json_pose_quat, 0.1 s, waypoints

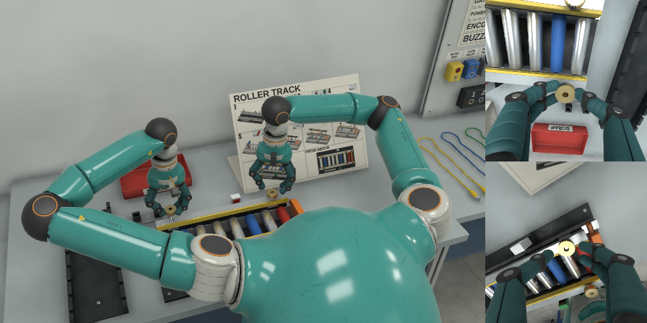R 398 -13 136, 0 0 -100, -39 -92 0, 38, tips 0 -28 145, 12 27 147, -12 27 147. L 392 264 133, 1 0 -100, -6 100 0, 21, tips 0 20 145, 12 -18 146, -12 -18 146. Base. Camera -526 367 1003, 75 -24 -62, -30 -95 0
{"right": {"position": [0.398, -0.013, 0.136], "rotation": [0.000, 0.980, -0.201, 0.000], "gripper": 0.038, "thumb": [0.000, -0.028, 0.145], "index": [0.012, 0.027, 0.147], "middle": [-0.012, 0.027, 0.147]}, "left": {"position": [0.392, 0.264, 0.133], "rotation": [0.005, -0.030, 1.000, 0.000], "gripper": 0.021, "thumb": [0.000, 0.020, 0.145], "index": [0.012, -0.018, 0.146], "middle": [-0.012, -0.018, 0.146]}, "base": [0.000, 0.000, 0.000]}

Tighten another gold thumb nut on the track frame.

{"right": {"position": [0.397, -0.013, 0.136], "rotation": [0.000, 0.979, -0.203, 0.000], "gripper": 0.039, "thumb": [0.000, -0.027, 0.145], "middle": [-0.012, 0.028, 0.147]}, "left": {"position": [0.393, 0.264, 0.126], "rotation": [0.007, -0.025, 1.000, -0.001], "gripper": 0.007, "thumb": [0.000, 0.010, 0.141], "index": [0.012, -0.010, 0.144], "middle": [-0.012, -0.010, 0.144]}}
